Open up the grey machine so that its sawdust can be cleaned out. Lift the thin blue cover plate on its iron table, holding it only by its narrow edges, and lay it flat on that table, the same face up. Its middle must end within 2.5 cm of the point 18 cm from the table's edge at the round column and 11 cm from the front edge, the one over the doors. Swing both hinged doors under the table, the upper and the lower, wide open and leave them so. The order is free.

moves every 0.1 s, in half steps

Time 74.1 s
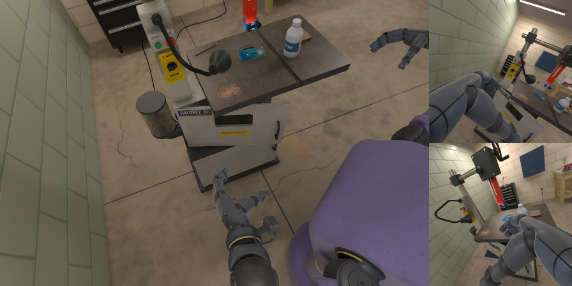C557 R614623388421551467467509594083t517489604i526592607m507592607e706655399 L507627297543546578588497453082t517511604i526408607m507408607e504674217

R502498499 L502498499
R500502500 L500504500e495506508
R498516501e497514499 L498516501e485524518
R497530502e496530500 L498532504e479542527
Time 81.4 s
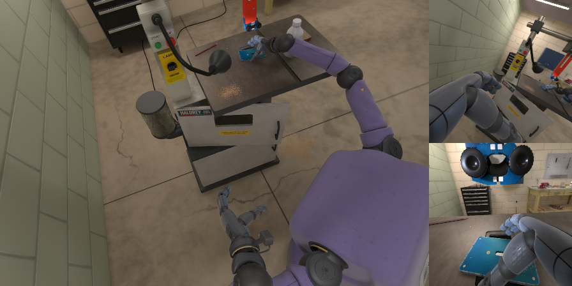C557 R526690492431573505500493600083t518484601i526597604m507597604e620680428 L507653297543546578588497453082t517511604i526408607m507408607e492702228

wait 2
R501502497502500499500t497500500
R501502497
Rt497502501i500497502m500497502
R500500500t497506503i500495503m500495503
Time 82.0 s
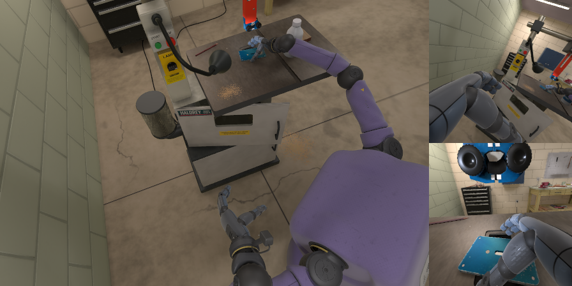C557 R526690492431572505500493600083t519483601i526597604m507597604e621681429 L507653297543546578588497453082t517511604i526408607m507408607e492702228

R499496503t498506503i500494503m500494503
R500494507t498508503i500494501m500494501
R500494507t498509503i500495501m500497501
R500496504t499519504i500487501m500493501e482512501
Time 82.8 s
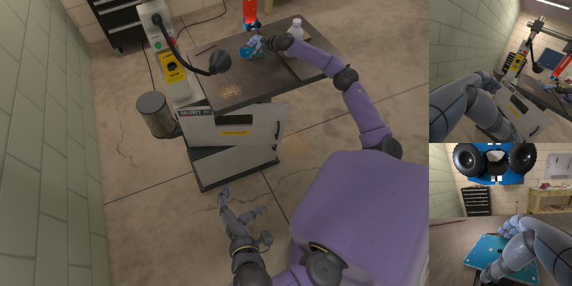C557 R525690494431573505500492600077t518495606i526588607m507588607e618684429 L507653297543546578588497453082t517511604i526408607m507408607e492702229

hold
Rt500499500m500501500
hold
hold
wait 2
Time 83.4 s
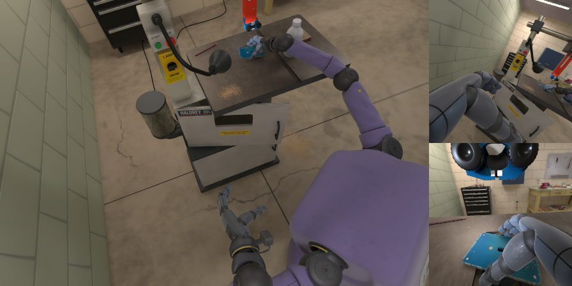C557 R525691494431573505500492600082t517492605i526589607m507589607e618684429 L507653297543546578588497453082t517511604i526408607m507408607e492702228

R504496495
hold
Rt499498499
hold
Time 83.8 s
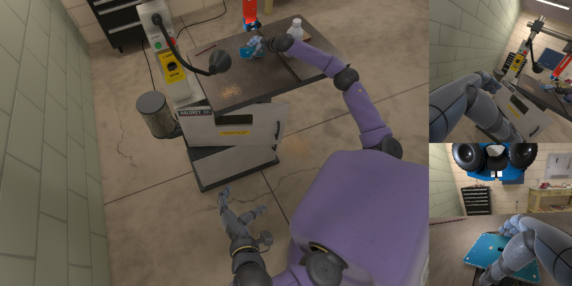C557 R525691494431573505500492600081t517493605i526589607m507589607e618684429 L507653297543546578588497453082t517511604i526408607m507408607e492702228

Rt499497499
hold
R505496497
R508496498t499497499
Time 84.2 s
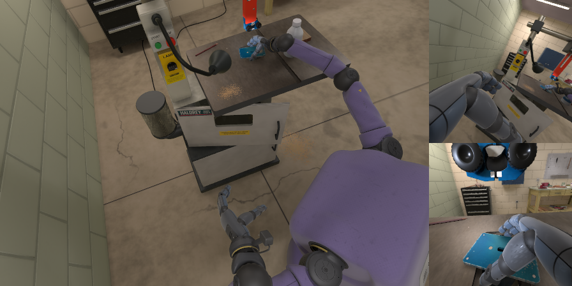C557 R525690494431573505500492600081t517492605i526589607m507589607e618684429 L507653297543546578588497453082t517511604i526408607m507408607e492702228

hold
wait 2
Rt499505501i500495500m500495500
Rt499506500
Ri500495500m500495500
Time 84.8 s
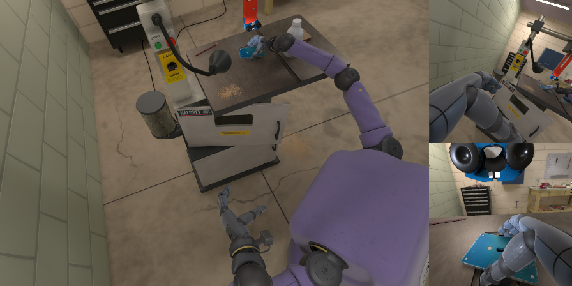C557 R526690494431573505500492600078t517494606i526588607m507588607e619684429 L507653297543546578588497453082t517511604i526408607m507408607e492702228

Rt500499500i500495500m500501500
Ri500495500
Rt500512502i500493501m500496501
Rt501529501i500483500m500492501
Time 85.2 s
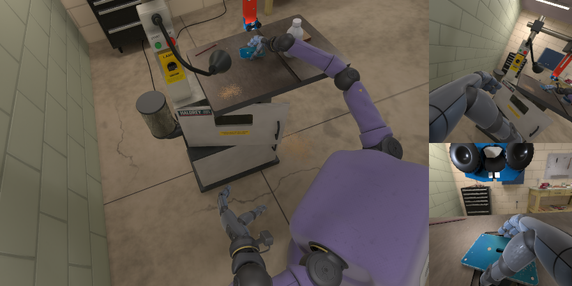C557 R526690494431573505500492600075t517495606i526585607m507585607e619684429 L507653297543546578588497453082t517511604i526408607m507408607e492702228

Rt502542497i500474498m500487500
Rt501540495i500472497m500485500
Rt500539495
Rm500484500
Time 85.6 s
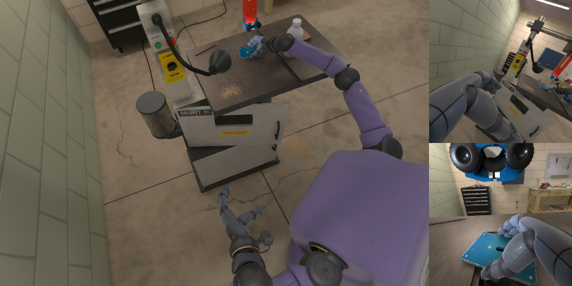C557 R526690494431573505500492600070t519499606i526585607m507585607e619684429 L507653297543546578588497453082t517511604i526408607m507408607e492702228

Rt498538496
R502494496m500485500
R504484491
R505474485
R505472478
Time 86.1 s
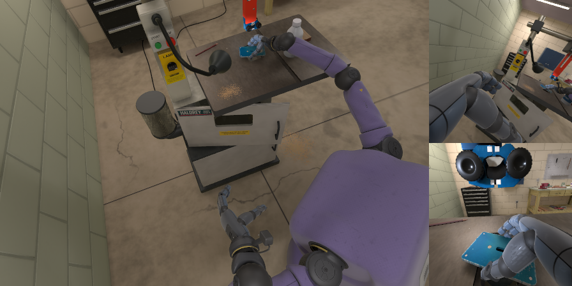C557 R526688493431573505500492600070t519499606i526585607m507585607e619682429 L507653297543546578588497453082t517511604i526408607m507408607e492702228

R504478476
R503486486
hold
Rt497538496m501484500
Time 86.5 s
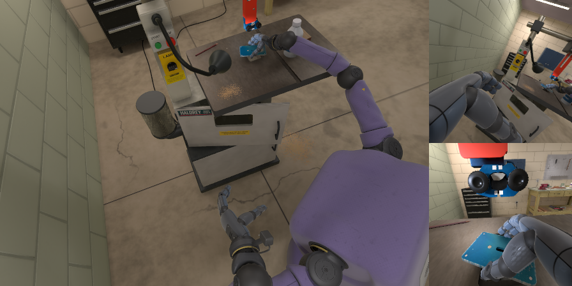C557 R526685490432573505500492600070t519499606i526585607m507585607e620681428 L507653297543546578588497453082t517511604i526408607m507408607e492702228

hold
R501494490
R496490470500498500500
R490484450501496502500
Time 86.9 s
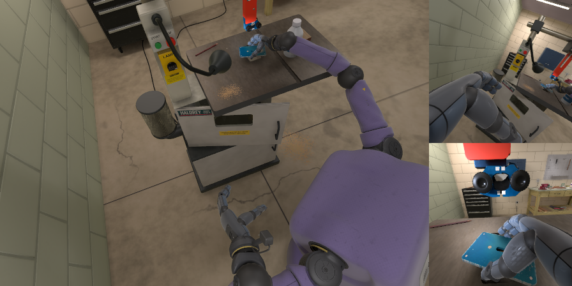C557 R526685488432573505499492600070t519499606i526585607m507585607e621680428 L507653297543546578588497453082t517511604i526408607m507408607e492702228

R485482432501494502500t497538496m501485500
R481486423502492499500t496538496m501484500
R475490417502490499500m501485500
R472494416503490501500m501485500
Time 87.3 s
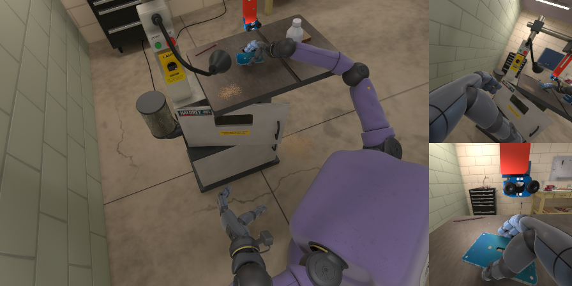C557 R521682471431573502493491599070t517499606i526585607m507585607e624676427 L507653297543546578588497453082t517511604i526408607m507408607e492702228

R469496414501490502500m501485500e487496494
R469496414500488500500m501485500
R468500416502488499500t499538496m501484500
R474502427503490501500m501485500
